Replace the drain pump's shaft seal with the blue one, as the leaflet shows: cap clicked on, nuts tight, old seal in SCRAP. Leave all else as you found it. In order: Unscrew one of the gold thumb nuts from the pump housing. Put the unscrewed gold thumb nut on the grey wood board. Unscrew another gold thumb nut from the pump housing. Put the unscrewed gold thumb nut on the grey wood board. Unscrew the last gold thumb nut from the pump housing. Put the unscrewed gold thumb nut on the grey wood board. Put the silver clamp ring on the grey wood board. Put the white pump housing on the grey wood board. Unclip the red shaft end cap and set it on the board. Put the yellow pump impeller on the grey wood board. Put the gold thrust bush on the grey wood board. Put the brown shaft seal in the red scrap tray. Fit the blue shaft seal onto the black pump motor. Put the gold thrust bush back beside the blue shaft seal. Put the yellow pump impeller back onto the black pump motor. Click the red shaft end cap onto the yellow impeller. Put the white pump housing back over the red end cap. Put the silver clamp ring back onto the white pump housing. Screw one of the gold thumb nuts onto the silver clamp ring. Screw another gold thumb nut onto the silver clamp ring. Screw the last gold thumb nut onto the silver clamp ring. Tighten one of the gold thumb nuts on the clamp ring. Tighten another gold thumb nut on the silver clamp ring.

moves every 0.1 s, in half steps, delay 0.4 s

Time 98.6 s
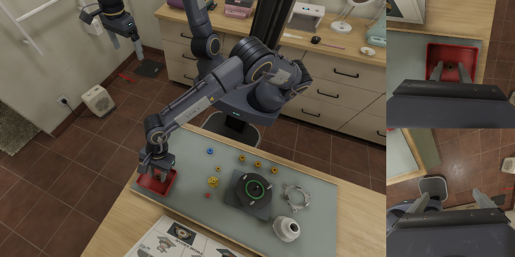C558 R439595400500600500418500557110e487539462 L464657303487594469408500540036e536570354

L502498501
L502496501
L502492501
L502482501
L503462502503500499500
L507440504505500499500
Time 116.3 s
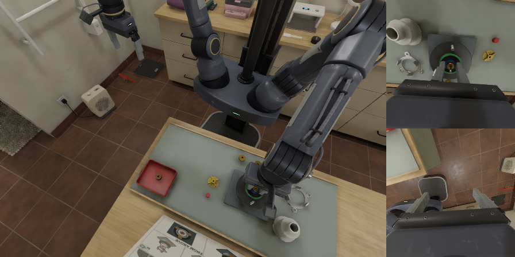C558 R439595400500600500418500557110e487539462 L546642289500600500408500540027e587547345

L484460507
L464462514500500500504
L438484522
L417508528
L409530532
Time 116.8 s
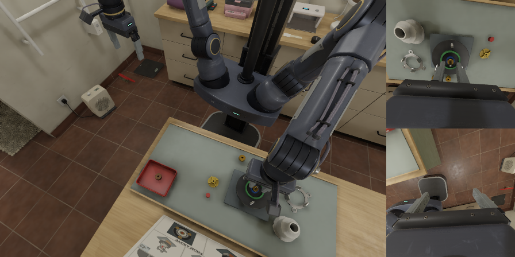C558 R439595400500600500418500557110e487539462 L545633290500600500408500540027e589546348

L412542532
L427554526
L441562521
L464562514499502502500
L479554508
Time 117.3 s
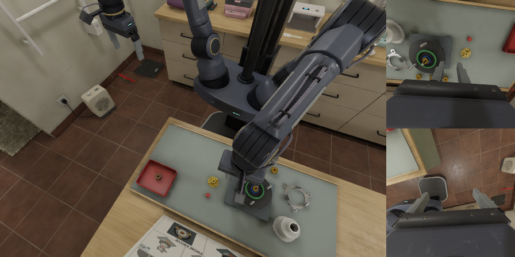C558 R439595400500600500418500557110e487539462 L524637297501600501408500540031e577548347

L494536503
L499524502
hold
L503502499
hold
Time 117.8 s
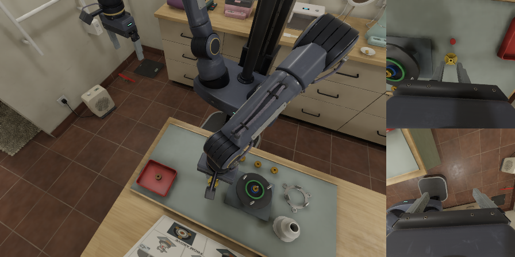C558 R439595400500600500418500557110e487539462 L515651300500600500409500540031e567554343

hold
L502514501
L502530501
L503530502
L502518501500498500486
L502508501
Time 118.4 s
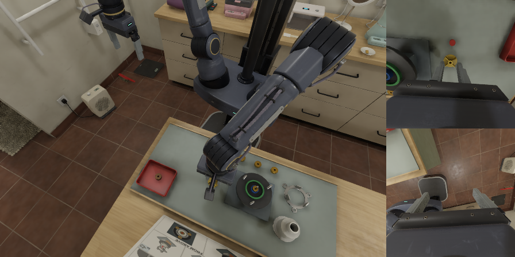C558 R439595400500600500418500557110e487539462 L515654300500600500409500541031e567555343

hold
hold
L502500501
hold
hold
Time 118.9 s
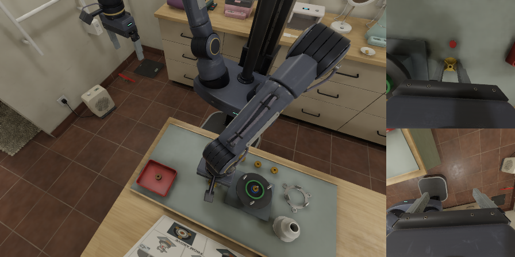C558 R439595400500600500418500557110e487539462 L515659300500600500408500540029e565556341

hold
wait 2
L502486501
L502472501500504500500
L505450499499516502500
L513432498500528500500
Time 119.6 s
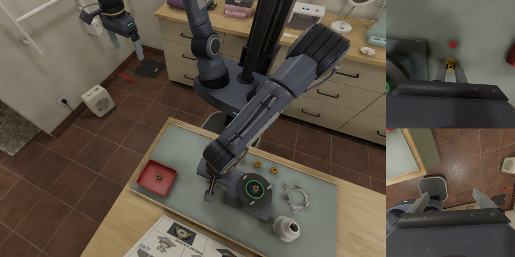C558 R439595400500600500418500557110e487539462 L515659300500600500408500540021e565556341

L530418492500538500500
L548416486500546500500
L568428479500548500500
L582446474500548500500
L588462473500546500500
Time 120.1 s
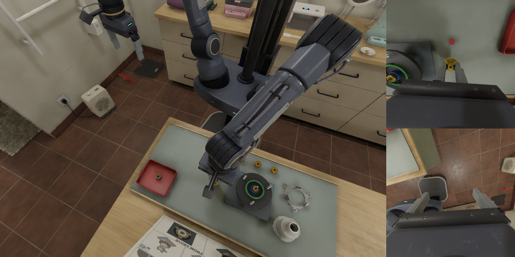C558 R439595400500600500418500557110e487539462 L518645299500600500417500556021e572552344

L588474473501544498500
L575488479501536498500
L557500485500528500500
L536508491498520499500
L517512494498512499500
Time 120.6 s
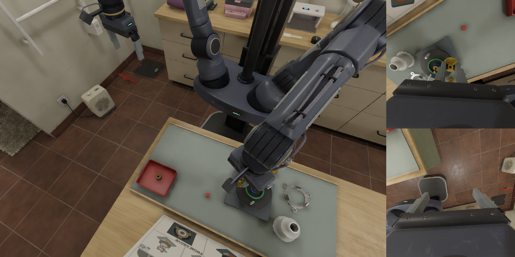C558 R439595400500600500418500557110e487539462 L538631292500600500448500586021e589547346

L505508499500506500500
hold
hold
L502502501
L502504501
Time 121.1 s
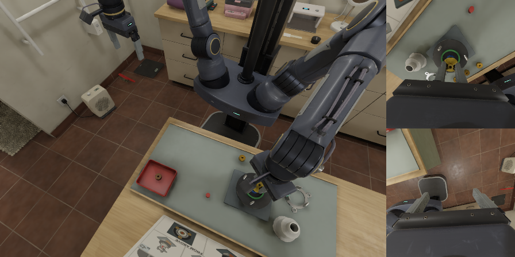C558 R439595400500600500418500557110e487539462 L546633289500600500463500593021e594547346

L502506501
L501506503
hold
hold
hold
L502510501
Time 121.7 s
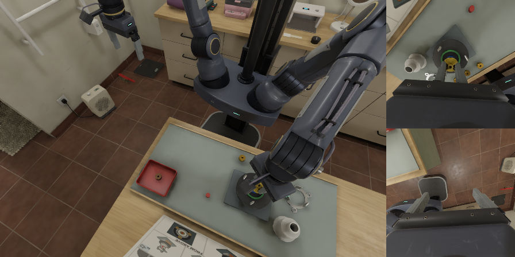C558 R439595400500600500418500557110e487539462 L546634289500600500463500593021e593547345

L502520501
L502522501
L502518501500500500510
L502510501500500500509
hold
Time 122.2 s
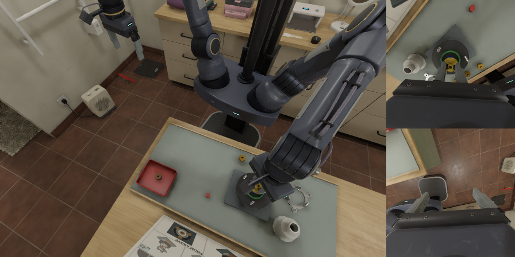C558 R439595400500600500418500557110e487539462 L546637289500600500463500593021e593547345

hold
hold
hold
L501498503
hold
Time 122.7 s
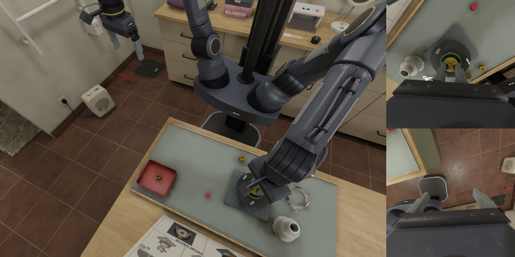C558 R439595400500600500418500557110e487539462 L546639289500600500463500593031e592548344

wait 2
L502482501
L499464502500498500500
L481464501498488499500
L459476499498476499497
L432498497500464500500
L411516497500454500500
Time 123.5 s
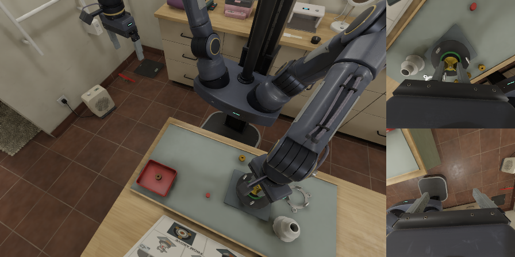C558 R439595400500600500418500557110e487539462 L546635289500600500462500592030e593547345

L402530498500450500500
L404536497499450502500
L413544498499450502500
L425550498499454502500
L448552497499462502500
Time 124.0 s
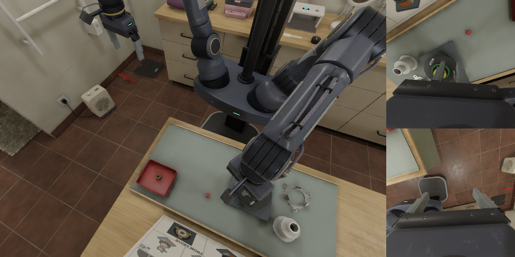C558 R439595400500600500418500557110e487539462 L528637288501600500434500575027e579551341

L468548500499470502500
L487534499499480502500
L496522502500488500500
L502510501
hold
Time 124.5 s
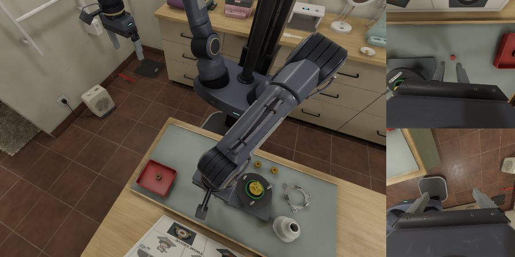C558 R439595400500600500418500557110e487539462 L510651288500600500410500543027e563561338

L503498499499500502500
hold
hold
L502516501
L502530501
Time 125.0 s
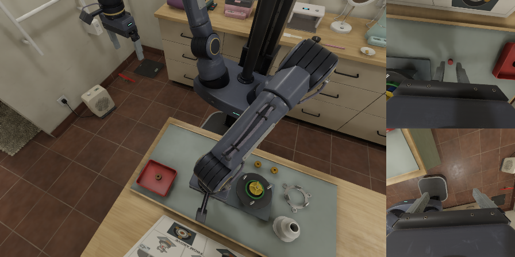C558 R439595400500600500418500557110e487539462 L509653288500600500408500540027e562562337

L502530501
L502518501500500500480
L502510501
L502504501
L502500501
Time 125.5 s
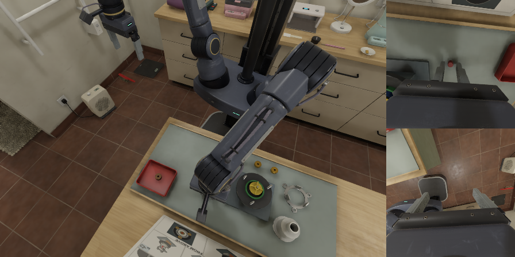C558 R439595400500600500418500557110e487539462 L509657288500600500408500540027e561564336

hold
hold
hold
hold
L502488501
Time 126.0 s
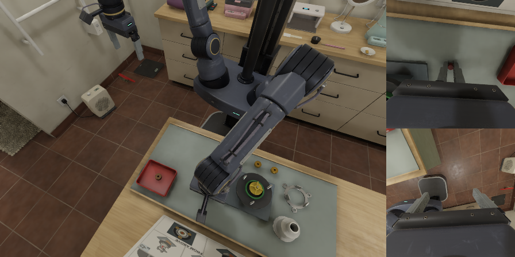C558 R439595400500600500418500557110e487539462 L509659288500600500408500540014e560564336

L503472502
L509450501
L520432502
L542422504
L564424505
L583436505
L595448505
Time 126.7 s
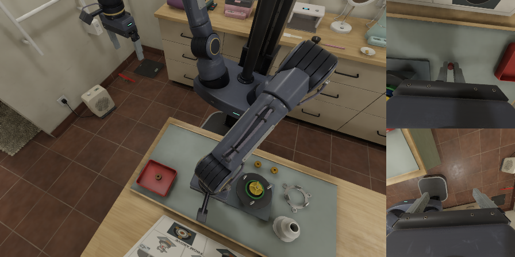C558 R439595400500600500418500557110e487539462 L511649288500600500408500540014e564560338

L596460506
L591468507501498498500
L578482506
L562494504
L540506503
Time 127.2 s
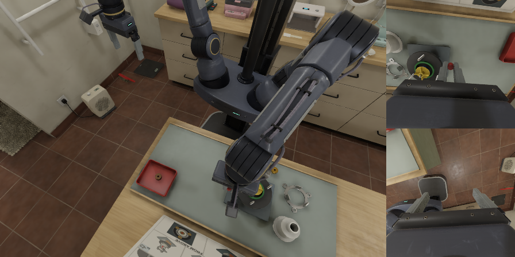C558 R439595400500600500418500557110e487539462 L532634289500600500408500540014e581549345

L520510502
L506508501
hold
hold
hold
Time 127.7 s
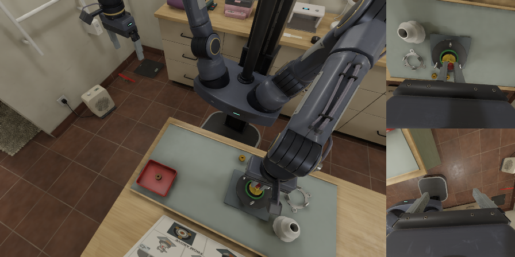C558 R439595400500600500418500557110e487539462 L546633289500600500408500539014e590545348

L501502503
L502504501499500502500
L502506501
L502504501
hold
hold
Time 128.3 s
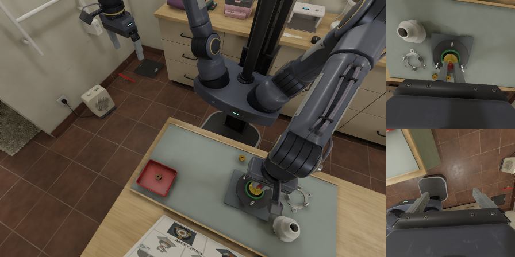C558 R439595400500600500418500557110e487539462 L546634289500600500408500539014e590546348

hold
L501504503
L501510503
L501512503
L501510503
L501510503
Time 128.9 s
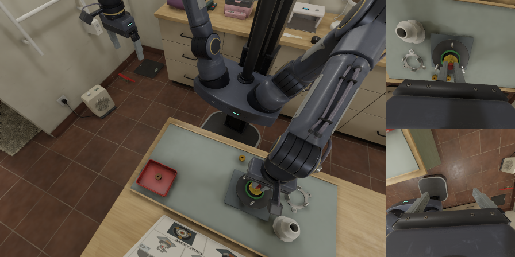C558 R439595400500600500418500557110e487539462 L546635289500600500408500539014e590546348

L501512503
hold
hold
L502504504
L502498504
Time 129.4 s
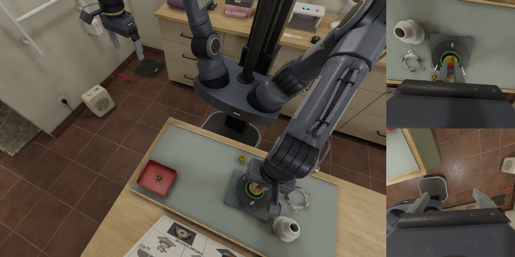C558 R439595400500600500418500557110e487539462 L546636289500600499408500539014e589546347

L502496504
hold
hold
hold
L501498503
hold
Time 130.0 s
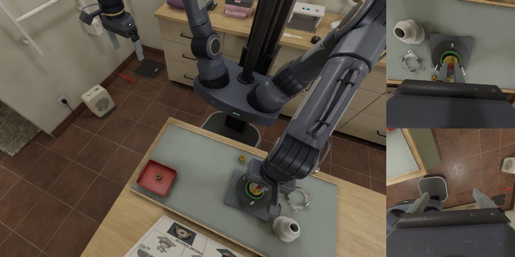C558 R439595400500600500418500557110e487539462 L546636289500600499408500539014e589546347

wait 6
L502498501500500500514
hold
hold
hold
hold
hold
L501486503
L504474500500500500516
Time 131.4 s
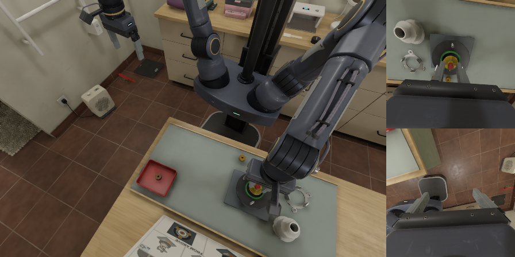C558 R439595400500600500418500557110e487539462 L546636289500600499408500539028e589546347

L518468485
L535472465
L553486441
L567504426
L572516421
L569522427500502500500
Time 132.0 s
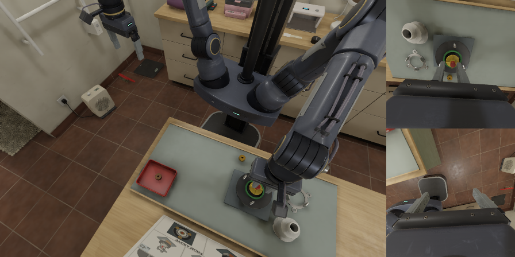C558 R439595400500600500418500557110e487539462 L551630284500600499408500539030e591546347

L557526438
L543528454
L524524475
L512520488
hold
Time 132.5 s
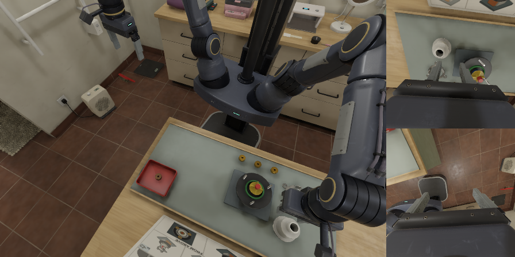C558 R439595400500600500418500557110e487539462 L566635266500600500408500540044e592553337

L502502501
hold
hold
L501512503
L501526503
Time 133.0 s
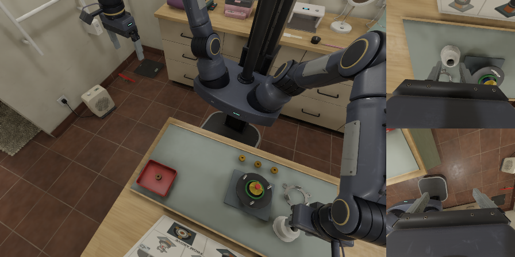C558 R439595400500600500418500557110e487539462 L570639262500600500408500540044e592556334

L502532501
L502528501
L501520503
L501514503500500500476
L500508500
L500504500
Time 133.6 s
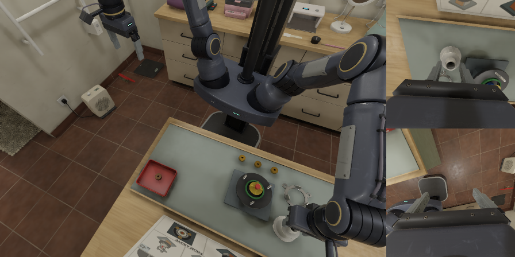C558 R439595400500600500418500557110e487539462 L570645262500600500408500540044e592557332

hold
hold
hold
L501488503
L501472503
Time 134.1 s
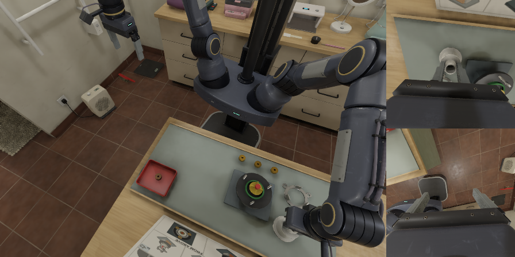C558 R439595400500600500418500557110e487539462 L570647262500600500408500540027e591558331

L498446503500500500504
L495426509
L485408521
L473402535
L455414553
L442436568500498500500
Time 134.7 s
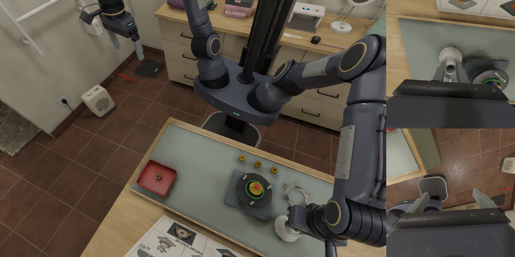C558 R439595400500600500418500557110e487539462 L569640263500600500408500540027e592555334

L434458577
L434476577
L444494567
L456504555
L473510535
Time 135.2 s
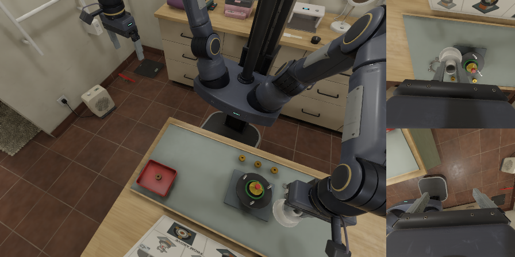C558 R439595400500600500418500557110e487539462 L558619275500600499408500539027e593546346

L487514518
hold
L501504503
hold
hold
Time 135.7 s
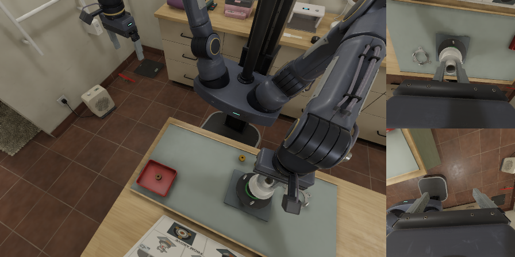C558 R439595400500600500418500557110e487539462 L546620289500600500408500539027e592544351

L502508501
L502518501
L502524501
L502526501
L502526501
L502526501
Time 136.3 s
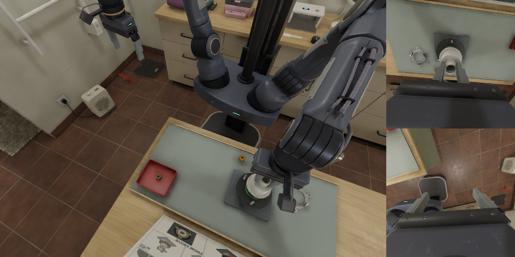C558 R439595400500600500418500557110e487539462 L546622289500600500408500539027e592544350

L502522501
L502516501500500500513
hold
hold
hold
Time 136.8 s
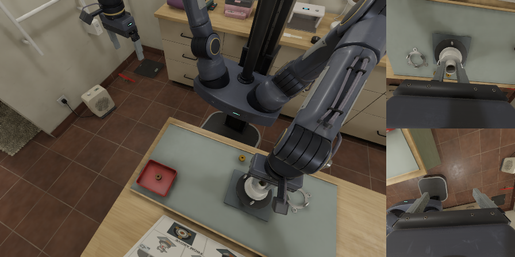C558 R439595400500600500418500557110e487539462 L546629289500600500408500539027e591545349

hold
hold
hold
hold
L501492503
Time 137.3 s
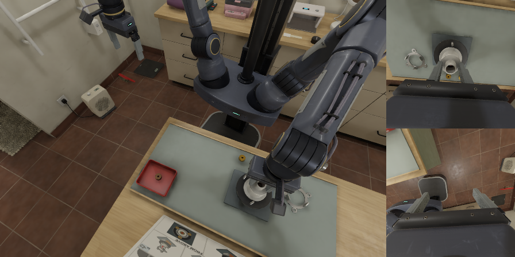C558 R439595400500600500418500557110e487539462 L546630289500600500408500539040e590545348

L501482503
L502474501
L504470500
L519464499
L539464497500500500540
L570480492500500500540
L594500490500500500540
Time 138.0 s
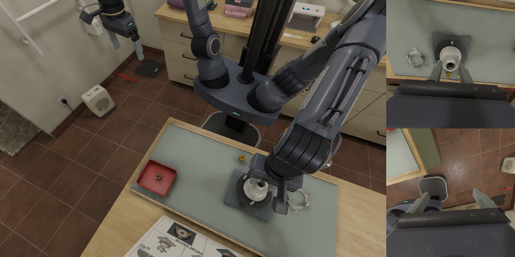C558 R439595400500600500418500557110e487539462 L547626289500600500408500539040e591544350

L603518491500500500538
L601530490
L591548491
L578564493
L560576496
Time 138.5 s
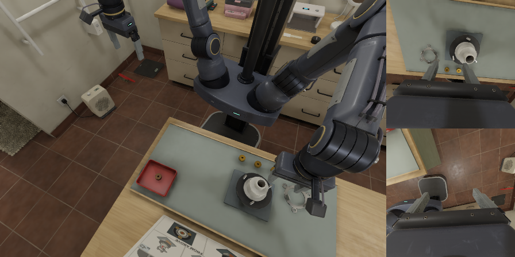C558 R439595400500600500418500557110e487539462 L568624287500600500408500539080e601542354

L543582498500502500500
L524572498
L512558500
L503538502
L502522504
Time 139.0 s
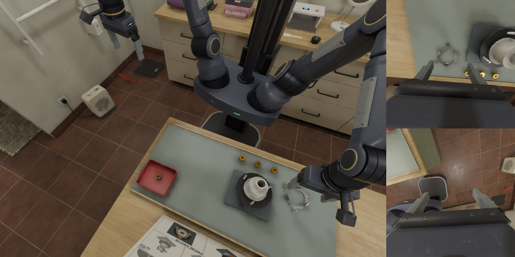C558 R439595400500600500418500557110e487539462 L584643285500600500408500540083e604544350

L502508501
hold
hold
hold
L499524502
